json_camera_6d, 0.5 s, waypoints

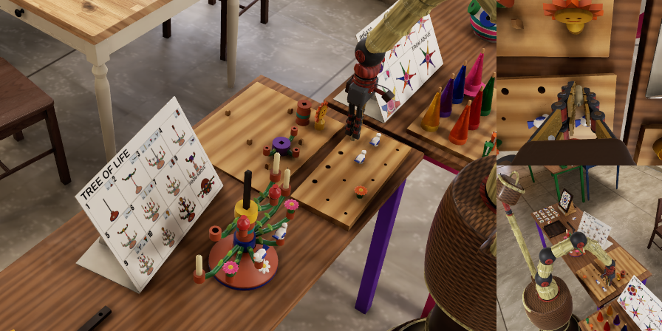R 319 -108 2057, -4 72 69, 57 -55 61, 11. Base. Camera 1387, 4 -72 -69
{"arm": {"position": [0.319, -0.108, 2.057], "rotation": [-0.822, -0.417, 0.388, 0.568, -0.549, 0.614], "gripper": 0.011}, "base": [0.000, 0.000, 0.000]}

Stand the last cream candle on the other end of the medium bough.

{"arm": {"position": [0.316, -0.141, 2.019], "rotation": [-0.822, -0.417, 0.388, 0.568, -0.549, 0.613], "gripper": 0.007}, "base": [0.000, 0.000, 0.000]}
